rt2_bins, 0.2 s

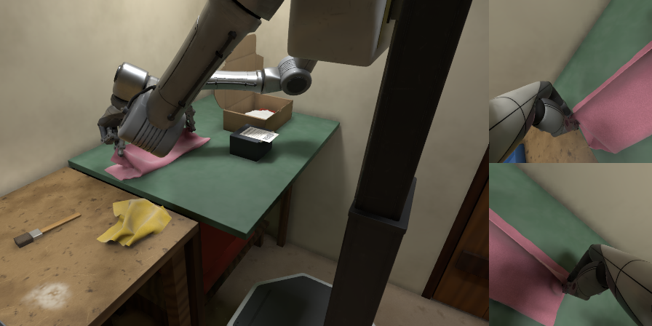R 595 -171 845, -34 -7 -94, 93 -16 -33, 0, tips 17 44 135, 18 58 136, 7 49 67, -11 46 60. L 630 143 872, -23 31 -92, -96 6 26, 0, tips 17 -44 135, 18 -55 136, 7 -49 68, -11 -47 60. Base. Camera -127 728 1350, 41 -76 -50, -87 -49 3

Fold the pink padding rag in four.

0 129 128 128 135 128 128 255 128 128 128 128 128 128 128 128 128 128 128 128 124 128 135 148 120 126 255 128 128 128 128 128 128 128 128 128 128 128 128 128 128 128
